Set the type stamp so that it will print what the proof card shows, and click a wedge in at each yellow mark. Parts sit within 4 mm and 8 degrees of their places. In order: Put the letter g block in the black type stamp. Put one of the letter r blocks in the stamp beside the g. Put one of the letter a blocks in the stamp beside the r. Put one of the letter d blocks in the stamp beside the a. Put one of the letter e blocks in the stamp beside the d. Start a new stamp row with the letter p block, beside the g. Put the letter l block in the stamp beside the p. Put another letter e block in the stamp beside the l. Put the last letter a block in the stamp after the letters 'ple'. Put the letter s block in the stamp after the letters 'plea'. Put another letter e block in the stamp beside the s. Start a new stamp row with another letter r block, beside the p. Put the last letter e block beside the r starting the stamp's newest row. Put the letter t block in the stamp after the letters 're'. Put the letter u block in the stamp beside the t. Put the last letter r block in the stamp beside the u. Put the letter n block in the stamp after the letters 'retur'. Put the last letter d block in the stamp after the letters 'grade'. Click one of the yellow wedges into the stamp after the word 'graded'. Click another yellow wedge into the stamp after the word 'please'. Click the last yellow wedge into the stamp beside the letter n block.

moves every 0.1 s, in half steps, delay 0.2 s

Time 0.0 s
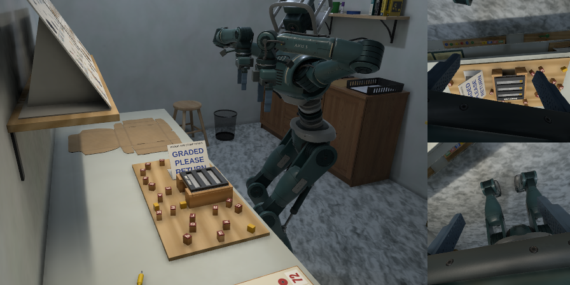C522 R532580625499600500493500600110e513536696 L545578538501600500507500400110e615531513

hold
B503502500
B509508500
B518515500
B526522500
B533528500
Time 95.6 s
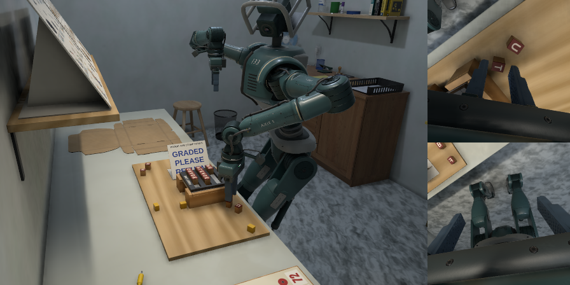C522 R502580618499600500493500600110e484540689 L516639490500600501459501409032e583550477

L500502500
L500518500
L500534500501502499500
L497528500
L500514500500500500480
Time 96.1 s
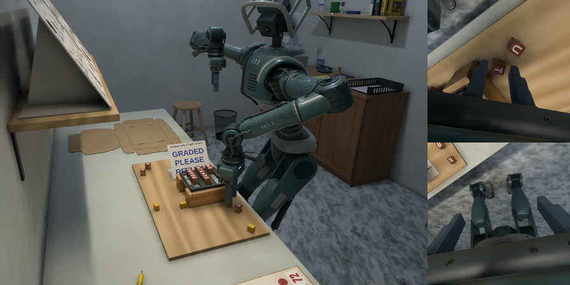C522 R502580618499600500493500600110e484540689 L516641490500600501459501409032e582551477

hold
hold
hold
L499498499
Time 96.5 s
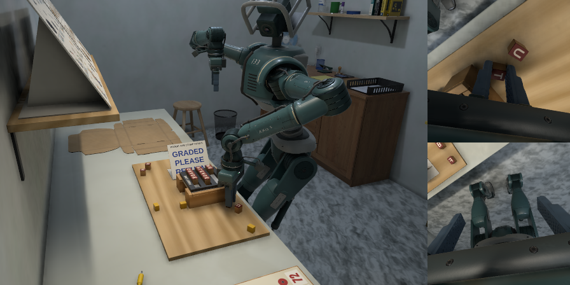C522 R502580618499600500493500600110e484540689 L516644490500600501459501409020e580552477

L500484500e509504503
L500466500
L497444503500502500490
L496428507499506499500
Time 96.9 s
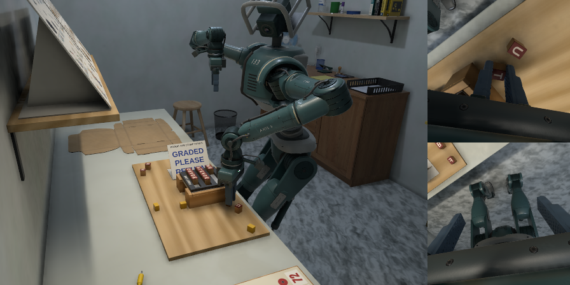C522 R502580618499600500493500600110e484540689 L516642490500600501459501409019e581552477

L491428519499516499500
L481434532500528500500
L472450551501544499500
L464468565501556499500
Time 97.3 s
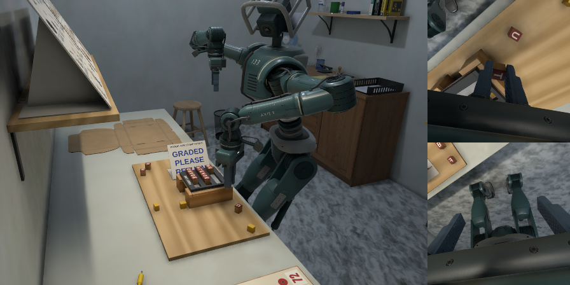C522 R502580618499600500493500600110e484540689 L515627492500600500451500413019e585550478

L460488569500560500500
L461500568500560500500
L468512558500550500500
L476522546501538501500
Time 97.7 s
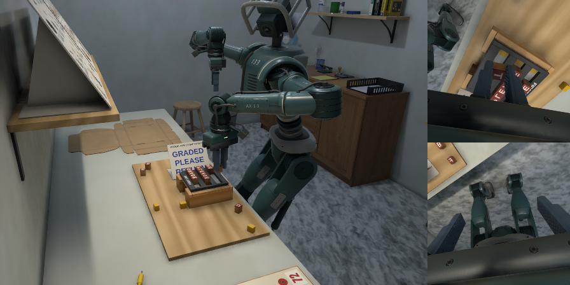C522 R502580618499600500493500600110e484540689 L507621506501600500419501441019e576555475

L485528527501524501500
L495530512500510500500
L499520504
L499506501
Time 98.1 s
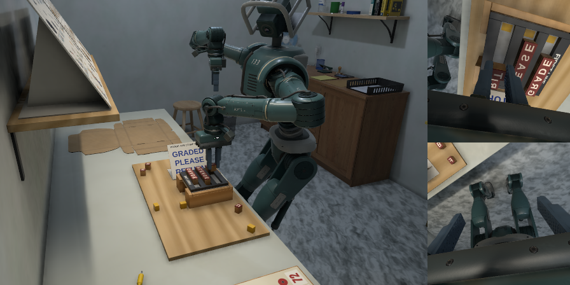C522 R502580618499600500493500600110e484540689 L502626515501600500407501463019e565560474

hold
hold
L499504501
L499506504
L499510504
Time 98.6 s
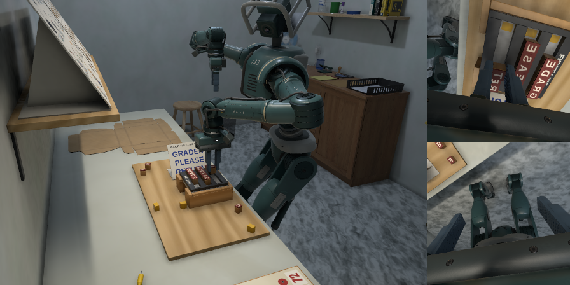C522 R502580618499600500493500600110e484540689 L502627515501600500407501463019e564561474

L499512501
L499512501
L499510501
L499508501
